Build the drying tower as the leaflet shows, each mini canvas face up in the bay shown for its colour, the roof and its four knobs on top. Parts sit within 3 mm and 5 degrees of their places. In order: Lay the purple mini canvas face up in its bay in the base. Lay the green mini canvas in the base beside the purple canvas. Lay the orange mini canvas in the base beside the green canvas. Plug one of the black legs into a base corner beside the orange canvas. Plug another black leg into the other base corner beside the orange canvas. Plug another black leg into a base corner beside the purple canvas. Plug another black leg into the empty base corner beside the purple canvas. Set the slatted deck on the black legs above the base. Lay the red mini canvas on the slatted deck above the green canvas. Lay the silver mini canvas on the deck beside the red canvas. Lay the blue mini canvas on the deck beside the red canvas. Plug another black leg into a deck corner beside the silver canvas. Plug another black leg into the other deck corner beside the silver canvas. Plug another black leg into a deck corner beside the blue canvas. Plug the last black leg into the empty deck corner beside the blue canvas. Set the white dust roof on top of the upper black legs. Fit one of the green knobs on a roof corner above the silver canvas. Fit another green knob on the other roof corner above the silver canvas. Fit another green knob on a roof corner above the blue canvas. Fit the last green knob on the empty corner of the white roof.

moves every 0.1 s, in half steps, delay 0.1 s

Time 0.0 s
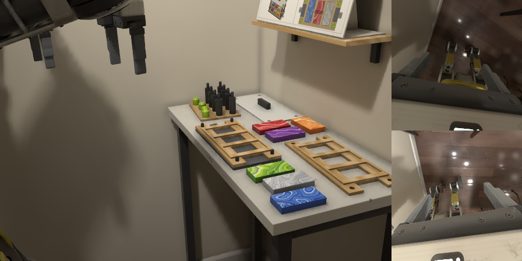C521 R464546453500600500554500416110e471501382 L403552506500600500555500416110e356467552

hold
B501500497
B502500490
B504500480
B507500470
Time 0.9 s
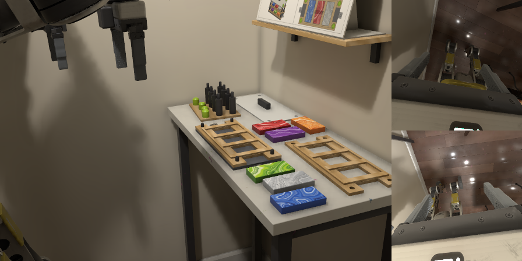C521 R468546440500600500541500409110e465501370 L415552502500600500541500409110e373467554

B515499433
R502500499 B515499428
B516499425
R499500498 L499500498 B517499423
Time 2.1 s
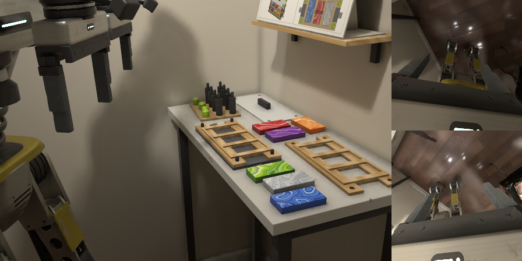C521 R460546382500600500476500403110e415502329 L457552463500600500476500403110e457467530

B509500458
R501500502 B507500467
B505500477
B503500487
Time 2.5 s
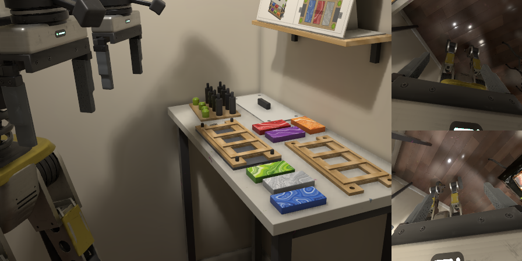C521 R455546372500600500465500407110e402501325 L462552454500600500465500406110e470467519

R503500501 L501500502
hold
R500500500
hold
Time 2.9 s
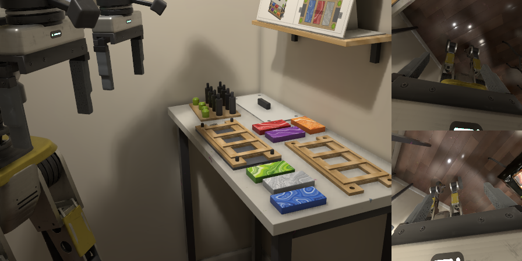C521 R454546372500600500463500407110e401501325 L462552453500600500463500407110e473467517

hold
hold
L516510512499498498482
L535520525499494498465
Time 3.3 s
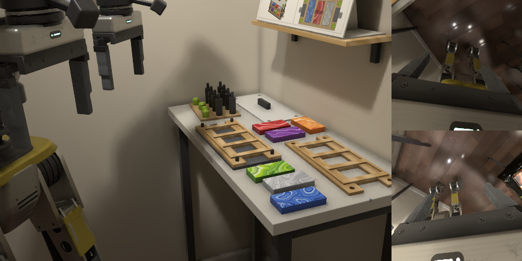C521 R454546371500600500463500407110e400501325 L463553453501600500464500407107e473467518

L557532541501490496500e524548549
L573542553500488494482e534578569
L580546557500486492500e530594577
L583546558501484489500e521600573
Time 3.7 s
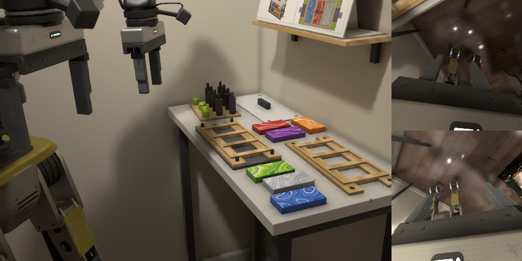C521 R454546371500600500463500407110e400502325 L476560463504600500471501404057e477478528

L583546558501482489500e507596569
L583546558501482489500e496588560
L584546560501482489500e487576552
L584544560501480489500e482560543
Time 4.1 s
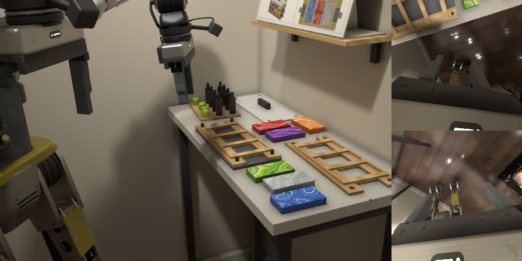C521 R454546372500600500463500407110e400501325 L494571475510599501484502401057e479499543

L584544560501480489500
L583544558500480487500
L583544558500480487500e487532519
L583546558501482489500e495530510
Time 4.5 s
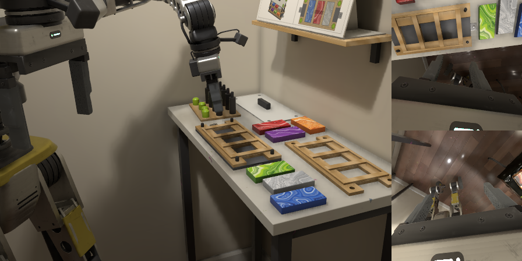C521 R454546371500600500463500407110e400501325 L513581489518598503500503400057e476509551

L585546557499482490500e496520508
L585544557498480488500
L583544558500482487500
L583544558501482489500
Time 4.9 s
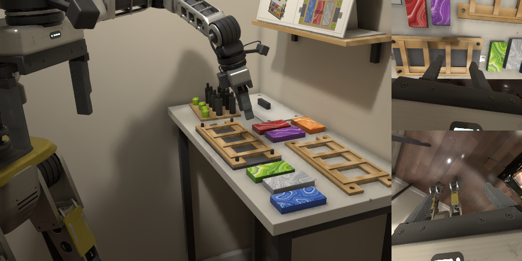C521 R454546371500600500463500407110e400502325 L531591502525597506515502401057e475515552

L583544558499484490500e520522483
L582544556499484490500
L580546555500486492500
L571544547500488492500
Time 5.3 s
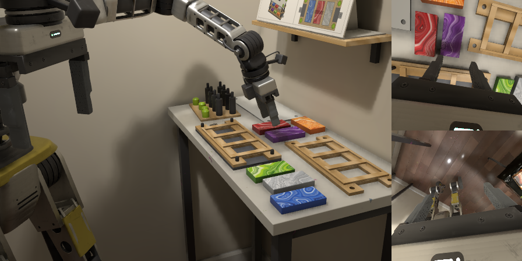C521 R454546372500600500463500407110e400501325 L549602515530595510527501404057e479519549

L547538529500492494500
L524530511499496496500
L511516501
hold
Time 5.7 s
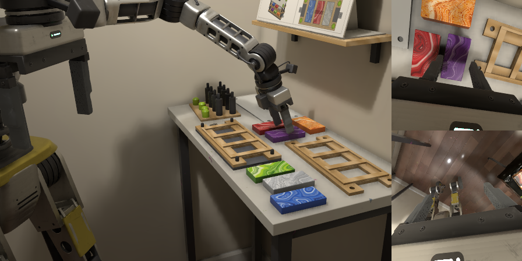C521 R454546372500600500463500407110e400502325 L558610521532594511532500405057e483523544

L499500498
hold
hold
L503506503
L506510505
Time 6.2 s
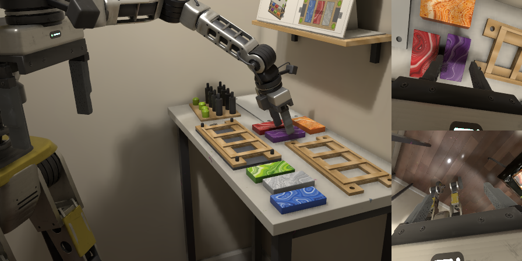C521 R454546372500600500463500407110e400502325 L558610520532594511532500405057e484523543

L506514505
L504516505501500497500
L503516501
L500510500500500500500
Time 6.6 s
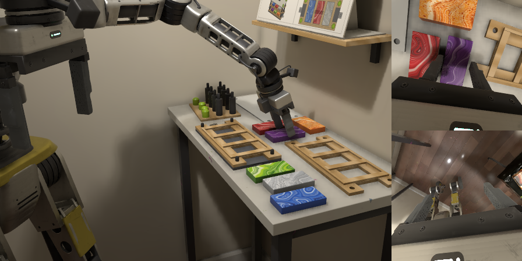C521 R454546371500600500463500407110e400502325 L559613522533594511532500405057e484524542

L500504500
hold
hold
L500500500500500500485
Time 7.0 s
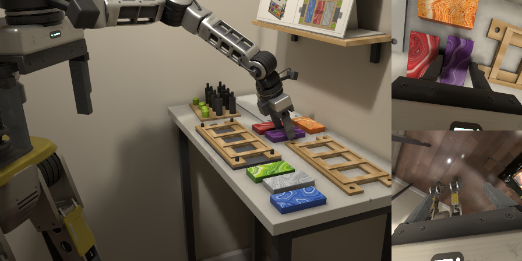C521 R454546372500600500463500407110e400502325 L559614522533594511532500405057e485525542

hold
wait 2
L500498500
L498482501
L492464502
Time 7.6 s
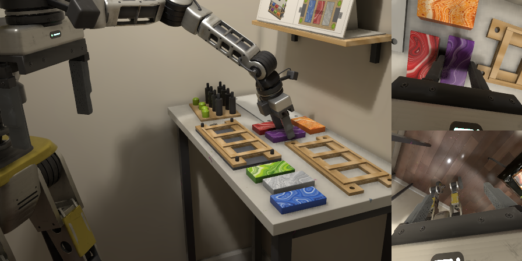C521 R454546372500600500463500407110e400502325 L559614522533594511532500405051e485525542

L466456506
L439458513
L417474517
L403490518
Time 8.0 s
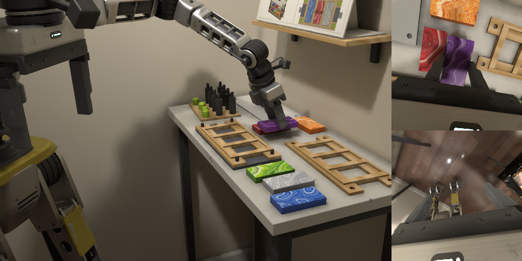C521 R454546371500600500463500407110e400502325 L551605523533594511532500405051e478521550

L397496519
L399498519
L403502518
L413508517
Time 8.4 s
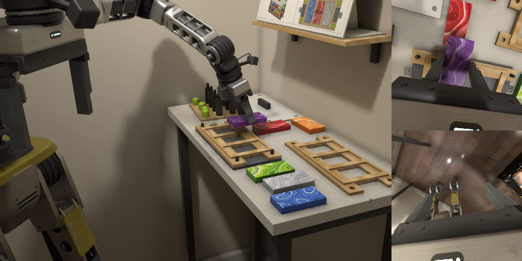C521 R454546372500600500463500407110e400502325 L530603527533594511532500405051e461522563

L445516511
L475522506
L492516502
L500506500
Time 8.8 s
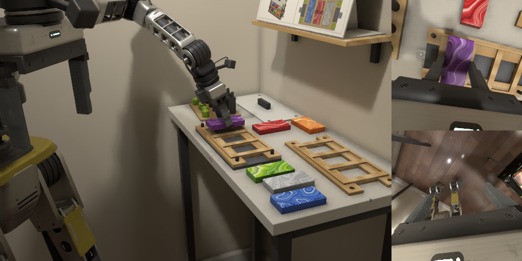C521 R454546372500600500463500407110e400502325 L516606530533594511532500405051e451523568

hold
hold
hold
L500504500
L498508501
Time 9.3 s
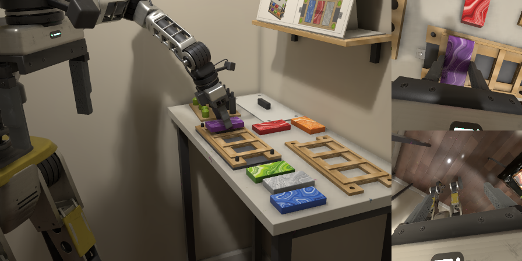C521 R454546372500600500463500407110e400502325 L516607530533594511532500405051e451523568

L498508501
L500508500
L502510499
L500510500
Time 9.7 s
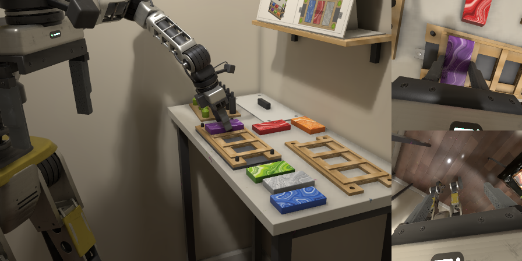C521 R454546372500600500463500407110e400502325 L516609530533594511532500405051e452523567

hold
hold
hold
L500502500500500500510
L500500500500500500508
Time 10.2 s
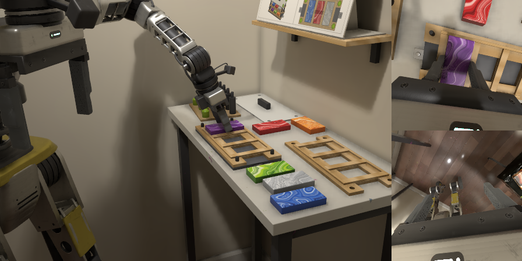C521 R454546371500600500463500407110e400502325 L516610530533594511532500405051e452523567

L500498500
L500492500
L499480498498498501500
L502472493498494501500
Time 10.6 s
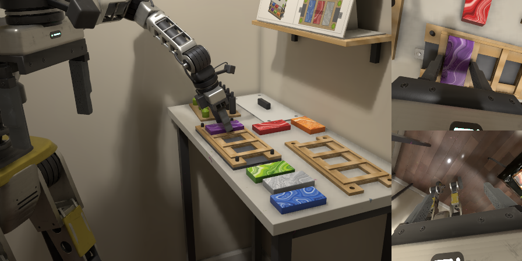C521 R454546372500600500463500407110e400502325 L516609530533594511532500405059e452523567

L511472474496482501500
L517478455495470504500
L521488445493466504500
L521496445491466505517
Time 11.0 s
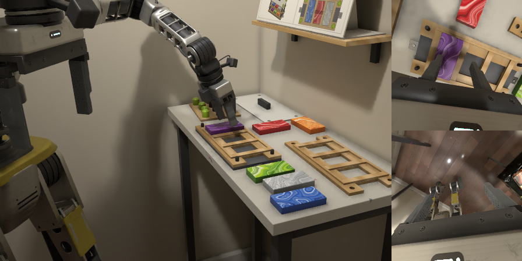C521 R454546371500600500463500407110e400502325 L519603523529595513547497412059e456523566

L519498448491464505500
L517498448493464504534
L516498451493464504500
L517498453490464503517e546492465
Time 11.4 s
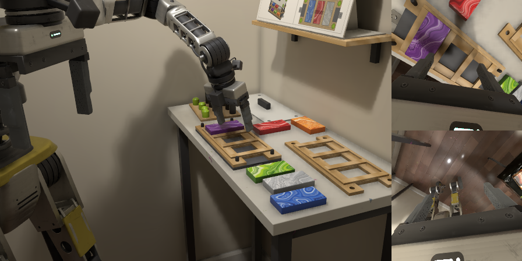C521 R454546372500600500463500407110e400501325 L523603511522597514570495428093e469522558

L517500453490466503500
L517498453490466503500
L515500453493464504500
L517498453493464504500
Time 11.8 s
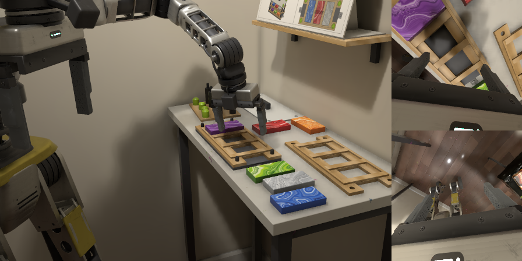C521 R454546372500600500463500407110e400501325 L526603501516598513587493451110e479521549

L517498453491464505500
L517498453490466503500
L517498453492466502500
L516498451491464505500
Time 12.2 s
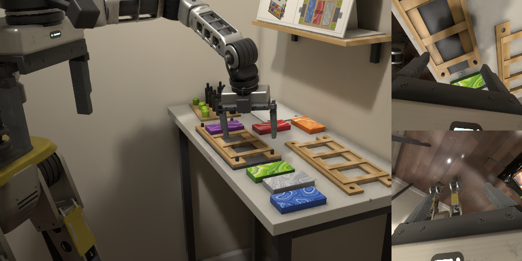C521 R454546372500600500463500407110e400501325 L530602490509599510597493477110e486522541

L517500448491464505500
L519498448492466502500
L519498446492466502500
L520502443490464503500
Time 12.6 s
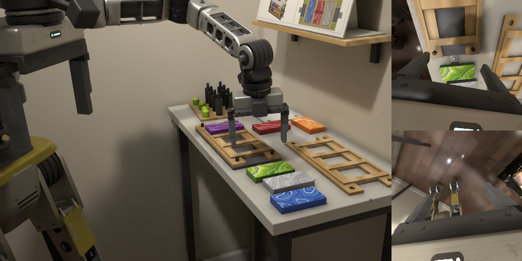C521 R454546372500600500463500407110e400501325 L534602478504600506600496505110e491523531

L519514446491466505500
L518526450492470502500
L511532469496480501500e510512465
L506528486498492501500
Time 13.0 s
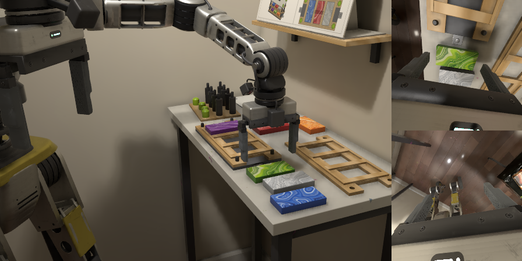C521 R454546371500600500463500407110e400501325 L538606467500600500596500529110e495526521

L503516497
L500506500
hold
hold
L501506502500498500500
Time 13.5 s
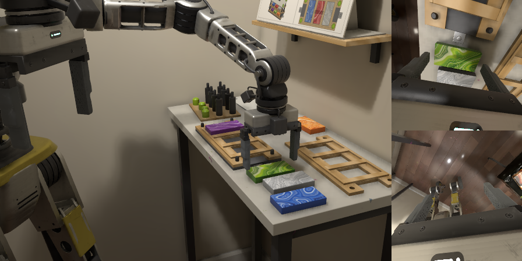C521 R454546372500600500463500407110e400501325 L538609466500600500595500531110e496528518

L501514502
L500522500
L500524500
L500520500
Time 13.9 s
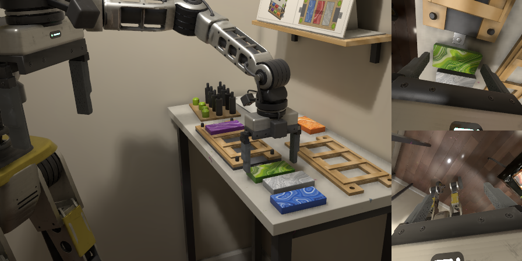C521 R454546372500600500463500407110e400501325 L538612466500600500595500532110e496529518

L500512500
hold
hold
L500500500499500498483
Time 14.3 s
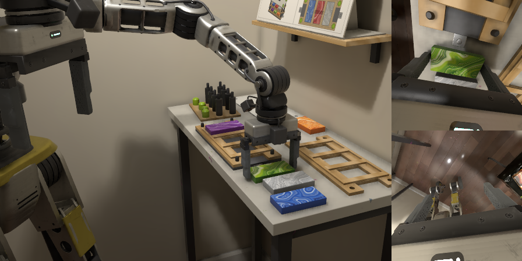C521 R454546371500600500463500407110e400501325 L538615466500600500595500532110e496531517

hold
hold
hold
L500496500
L500482500
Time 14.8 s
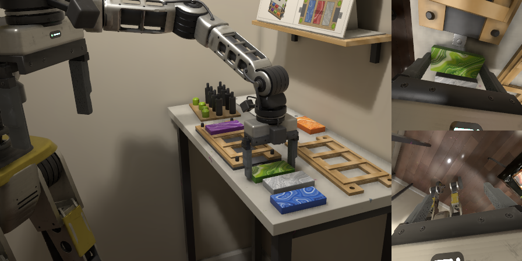C521 R454546371500600500463500407110e400501325 L538615466501600500595500532101e496531517

L498466507
L490454528
L479454555
L471466576
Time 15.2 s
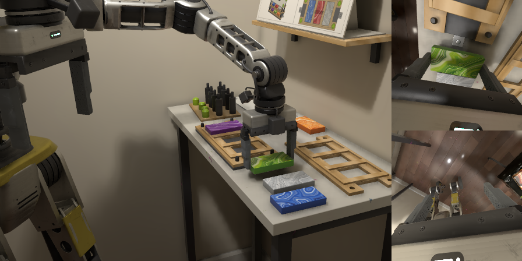C521 R454546371500600500463500407110e400501325 L537608469501600500595499532101e495527522

L467482590
L467490594
L465490595
L465490595
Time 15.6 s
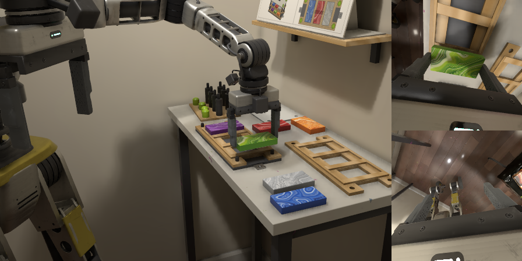C521 R454546372500600500463500407110e400501325 L531603488501600499595499532101e486523540

L466494592
L469508581
L475524567
L485532540
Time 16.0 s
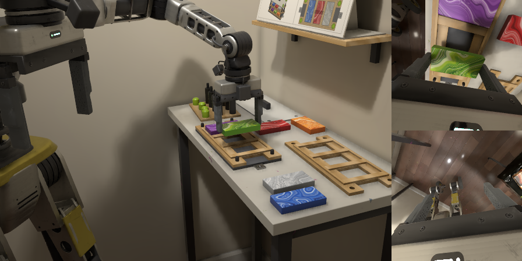C521 R454546372500600500463500407110e400501325 L523602508501600499595499532101e473523555

L496528514
L501516502
hold
hold
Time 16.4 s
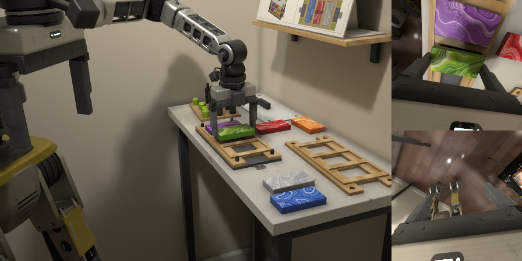C521 R454546371500600500463500407110e400501325 L521608513501600500595500532101e471524556

L500502500
L500504500
L498508501501500502500
L498510501
L500510500
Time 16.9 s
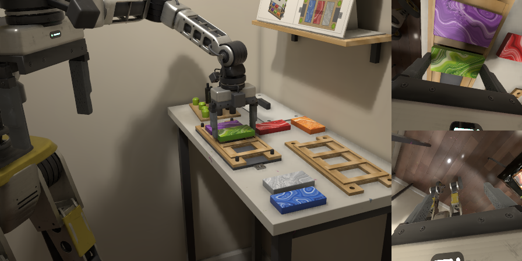C521 R454546372500600500463500407110e400501325 L521609513500600500595500532101e471524556

L500510500
L500508500
L500504500
hold
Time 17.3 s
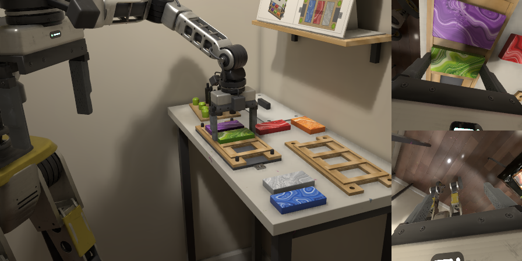C521 R454546372500600500463500407110e400501325 L521611513500600500595500532101e472525556

hold
L500502500500500500510
L500500500500500500508
L500496500
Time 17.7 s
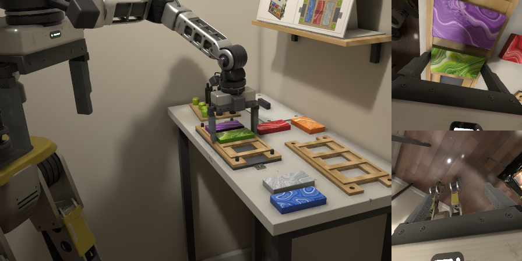C521 R454546372500600500463500407110e400501325 L521611513500600500595500532110e472525556

L500492500
L500482500500496500500
L504472501499492498500
L516464505496484493500
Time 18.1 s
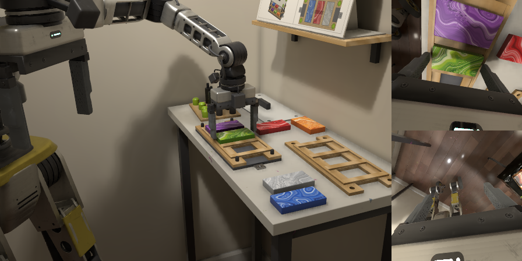C521 R454546372500600500463500407110e400501325 L521609513500600500594500533109e471524556

L531464511495474489500
L540476515494468487500
L547488517493468485500
L545498517493468485500
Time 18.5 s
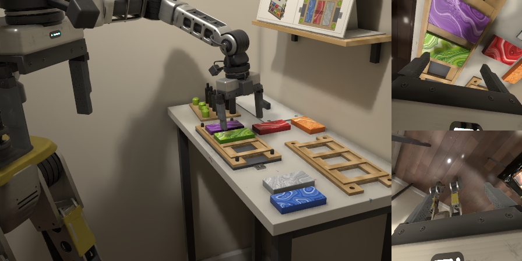C521 R454546372500600500463500407110e400501325 L529602516509599496585494552109e469523558

L543500518494466487500
L543502518494468487500
L543502516493468485500e504496499
L543502516493468485500e507494496
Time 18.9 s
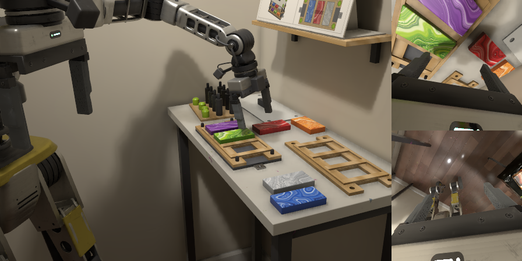C521 R454546372500600500463500407110e400501325 L538602520521598495568489572109e469523558

L543500516493468485500
L541502517493468485500
L539502517496468487500
L539502517496468487500
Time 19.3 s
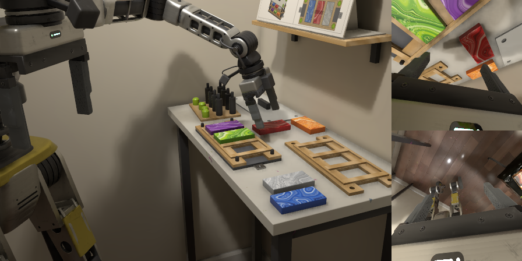C521 R454546371500600500463500407110e400502325 L548602524532595497547487588109e471523557

L539502517493468485500
L539502517493468485500
L539502519493468485500
L541500519493468485500
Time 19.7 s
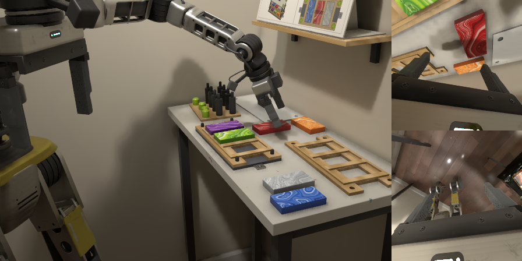C521 R454546372500600500463500407110e400501325 L555603527541591501525487596109e473524555

L541500519494468487500
L541502519494468487500
L542502520493468485500
L544502522495468485500
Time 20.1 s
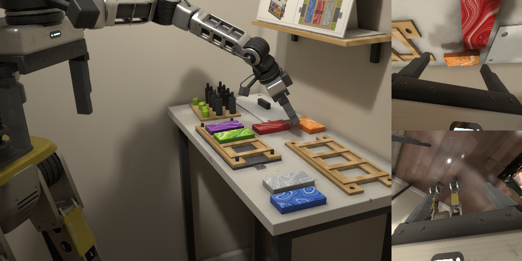C521 R454546372500600500463500407110e400501325 L565603531549587508499491600109e477526551

L546502521495468485500
L544508520494470487500
L540512521495472489500
L528518514497482490500
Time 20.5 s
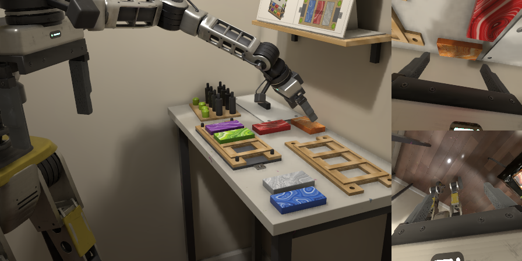C521 R454546371500600500463500407110e400501325 L575604536555582517474497597109e482529545

L515518508498492494500
L505512503499496498500
hold
hold
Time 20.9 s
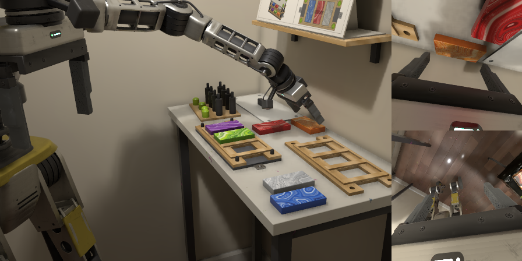C521 R454546372500600500463500407110e400501325 L579608538557580520465501594109e484532541

hold
L501506502
L501514502
L501522502503500501500
L501524502
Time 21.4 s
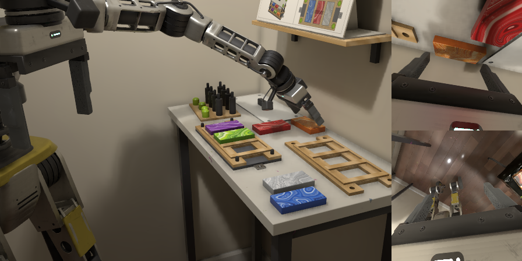C521 R454546372500600500463500407110e400501325 L579609538557580521465501594109e485533540

L500520500
L500512500
hold
hold
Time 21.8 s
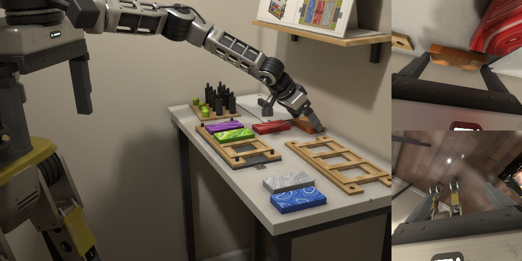C521 R454546372500600500463500407110e400501325 L579613538556580522465499594109e486535538

L500500500500500500484
hold
hold
hold
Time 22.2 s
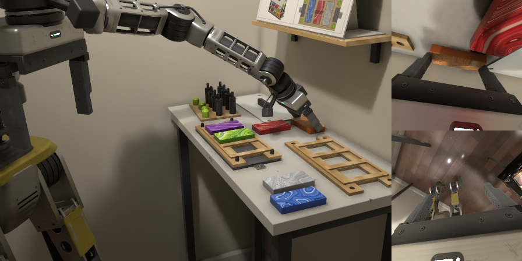C521 R454546372500600500463500407110e400501325 L579613538556580522465499594101e486535538

L500498500
L499482498500504500490
L497466497500510500500e488476523
L485458486500520500500e478464536
L471460473500532500500
